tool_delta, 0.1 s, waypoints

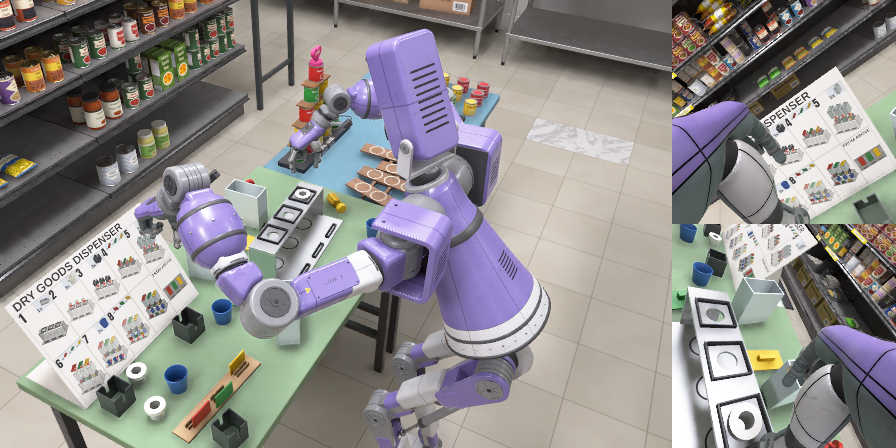R -66 1030 1529, 0 100 0, -92 0 -39, 34, tips 15 12 124, 15 81 125, 6 43 72, -10 41 63. L -351 889 1032, 1 100 0, 89 -1 -46, 34, tips 16 -13 125, 15 -80 126, 6 -43 73, -10 -40 65. Base. Camera 1248, 2 63 78, 100 -3 0

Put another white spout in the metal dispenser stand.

R489480447500500500501t500499500i500500500m500501502r500500502 L462491550501500500514t500510499i500490500m500500502r500500502 B501500500
